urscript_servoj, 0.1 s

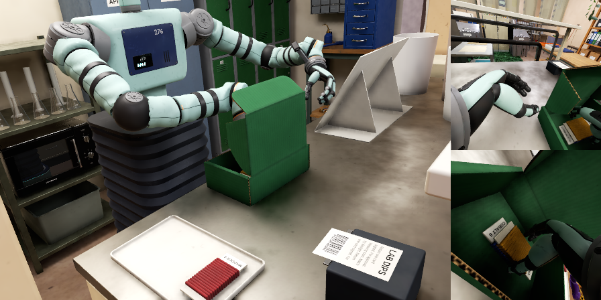R joints 62 15 -73 87 63 -118 119, 467 1 35, -2 -24 -97, 100 -7 0, 65, tips 13 0 105, 18 78 106, 3 78 105. L joints 29 56 -22 101 95 -53 58, 519 202 181, -1 -79 -62, -100 -1 2, 30, tips 13 -18 105, 18 -61 105, 4 -60 105. Torso joints 372. Base. Camera 1008 -653 456, -65 65 -39, 73 68 -9
servoj([1.0818, 0.2673, -1.2714, 1.5177, 1.1010, -2.0573, 2.0727]) # right
rq_move(50) # right
set_thumb([0.013, 0.000, 0.105]) # right
set_index([0.018, 0.078, 0.106]) # right
set_middle([0.003, 0.078, 0.105]) # right
servoj([0.5081, 0.9693, -0.3868, 1.7655, 1.6658, -0.9184, 1.0152]) # left
rq_move(159) # left
set_thumb([0.013, -0.018, 0.105]) # left
set_index([0.018, -0.061, 0.105]) # left
set_middle([0.004, -0.060, 0.105]) # left
set_torso([0.372])
set_base([0.000, 0.000, 0.0000])

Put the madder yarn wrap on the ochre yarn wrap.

servoj([1.1234, 0.3065, -1.2178, 1.6264, 1.2410, -2.2113, 2.1505]) # right
rq_move(49) # right
servoj([0.5091, 0.9710, -0.3864, 1.7680, 1.6656, -0.9193, 1.0185]) # left
rq_move(158) # left
set_thumb([0.013, -0.017, 0.105]) # left
